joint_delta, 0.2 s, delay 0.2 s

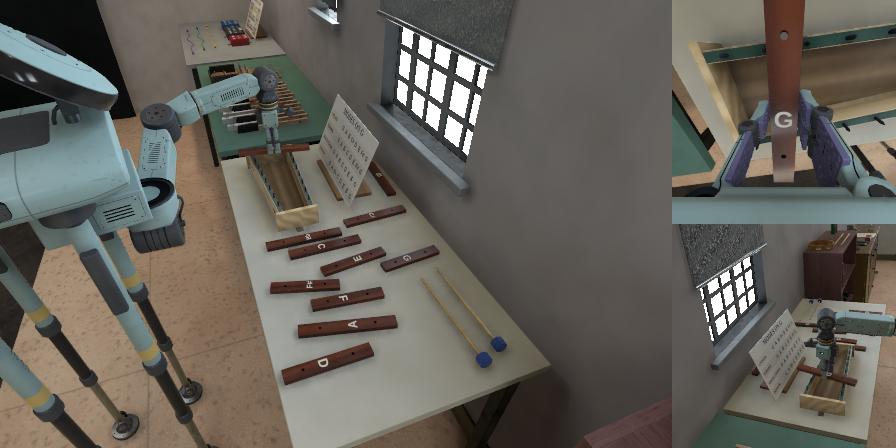R joints -78 109 88 74 72 97 24, 684 374 127, 0 -1 -100, -36 -93 1, 31. Torso joints 541. Base. Camera 243 -872 819, 38 68 -63, 87 -50 -1

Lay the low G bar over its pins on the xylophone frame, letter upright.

R533490530374520505493469 B500500500
